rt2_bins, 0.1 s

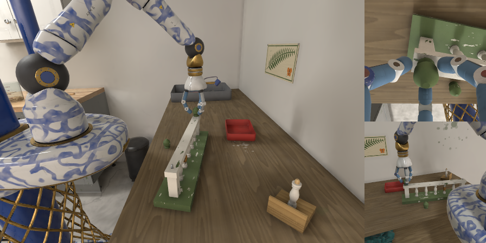R 462 277 135, 0 0 -100, -50 -87 0, 35, tips 0 -26 147, 22 12 146, -23 13 147. Base. Camera 448 -472 391, -6 92 -38, 100 4 -6

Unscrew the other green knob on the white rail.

0 128 128 129 128 128 131 198 128 131 128 126 127 129 130 126 128 128 128 128
